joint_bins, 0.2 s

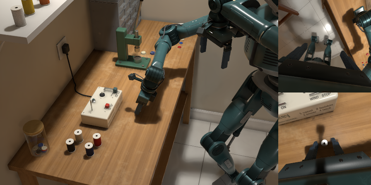R joints 62 36 -73 88 -132 91 -86, 544 -230 818, 23 -24 -94, -71 -71 0, 45. L joints 121 15 -86 96 -58 98 -95, 353 -5 1148, 0 0 -100, 0 -100 0, 110. Torso joints 367. Camera 1064 790 1829, -35 -69 -63, -88 48 -3

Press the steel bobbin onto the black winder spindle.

128 128 128 127 128 128 128 104 128 128 128 128 128 128 128 255 128
